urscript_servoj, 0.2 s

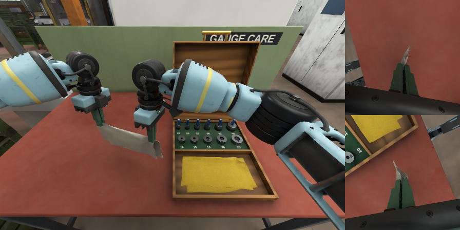R joints 110 1 -79 78 -84 99 7, 449 69 175, -17 6 -98, -93 32 18, 2. L joints 118 43 -91 86 -81 102 -64, 524 275 174, -16 5 -99, 94 -31 -17, 3. Torso joints 446. Base. Head 0 41. Camera 175 0 517, 75 0 -66, 0 -100 0
servoj([1.9209, 0.0238, -1.3761, 1.3670, -1.4607, 1.7332, 0.1265]) # right
rq_move(250) # right
servoj([2.0608, 0.7422, -1.5892, 1.5008, -1.4177, 1.7801, -1.1194]) # left
rq_move(249) # left
set_torso([0.446])
set_base([0.000, 0.000, 0.0000])
set_head([-0.0006, 0.7203])

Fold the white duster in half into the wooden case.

servoj([1.9188, 0.0497, -1.3724, 1.4088, -1.4556, 1.7364, 0.1345]) # right
rq_move(252) # right
servoj([2.0621, 0.7445, -1.5853, 1.5323, -1.4101, 1.7799, -1.0805]) # left
rq_move(244) # left
set_head([0.0014, 0.7199])
